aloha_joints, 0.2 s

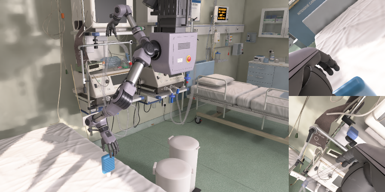R joints 88 -23 62 164 114 -168, 619 56 876, 0 0 -100, 100 0 0, 96, tips 15 -12 123, 26 105 124, 5 106 125, -16 106 122, -40 102 103. L joints -24 44 76 -138 93 -10, 108 484 179, 0 0 -100, 100 -1 0, 76, tips 15 -1 124, 25 -92 126, 5 -93 125, -15 -93 122, -37 -92 108. Torso joints 727. Base. Camera -1026 1216 972, 70 -65 -30, -68 -73 0
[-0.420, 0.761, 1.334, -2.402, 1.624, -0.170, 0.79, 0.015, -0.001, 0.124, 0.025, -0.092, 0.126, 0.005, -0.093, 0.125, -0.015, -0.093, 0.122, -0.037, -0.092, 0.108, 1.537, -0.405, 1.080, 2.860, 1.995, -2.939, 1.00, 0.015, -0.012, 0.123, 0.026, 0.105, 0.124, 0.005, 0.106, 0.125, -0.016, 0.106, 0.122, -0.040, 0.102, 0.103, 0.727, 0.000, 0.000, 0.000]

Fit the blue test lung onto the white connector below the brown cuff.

[-0.354, 0.689, 1.211, -2.489, 1.578, -0.231, 0.62, 0.015, -0.010, 0.124, 0.024, -0.082, 0.126, 0.005, -0.082, 0.125, -0.014, -0.082, 0.122, -0.035, -0.084, 0.109, 1.537, -0.405, 1.080, 2.860, 1.995, -2.938, 1.00, 0.015, -0.012, 0.123, 0.026, 0.105, 0.124, 0.005, 0.106, 0.125, -0.016, 0.106, 0.122, -0.040, 0.102, 0.103, 0.727, 0.000, 0.000, 0.000]
